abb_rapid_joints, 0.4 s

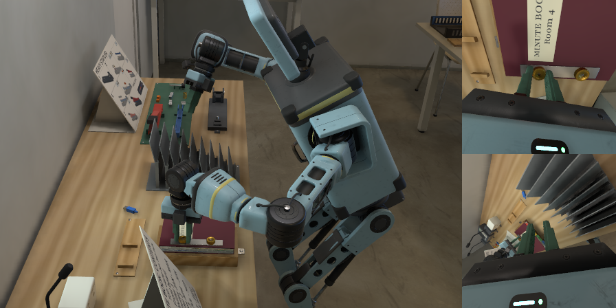R joints 122 42 -64 125 87 -89 -55, 457 -103 1066, 38 33 -86, -56 -66 -50, 18. L joints 101 54 -71 102 -99 96 116, 517 308 862, 0 0 -100, -94 34 0, 24. Torso joints 371. Base. Camera 633 1624 1916, -16 -85 -51, -99 16 4
T_ROB_R: MoveAbsJ [122.5,41.7,-64.4,125.2,86.8,-89.1,-54.8], vmax, fine, tool0;
T_ROB_R: g_MoveTo 17.8;
T_ROB_L: MoveAbsJ [101.4,54.2,-70.9,101.8,-99.4,96.0,115.6], vmax, fine, tool0;
T_ROB_L: g_MoveTo 23.7;
Set_torso [370.6];
Set_base [0.0,0.0,0.0];

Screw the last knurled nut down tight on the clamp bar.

T_ROB_R: MoveAbsJ [122.7,41.6,-64.3,125.1,87.0,-89.2,-54.8], vmax, fine, tool0;
T_ROB_L: MoveAbsJ [103.6,54.4,-73.8,101.7,-98.4,94.8,65.0], vmax, fine, tool0;
T_ROB_L: g_MoveTo 0.0;
Set_torso [369.4];
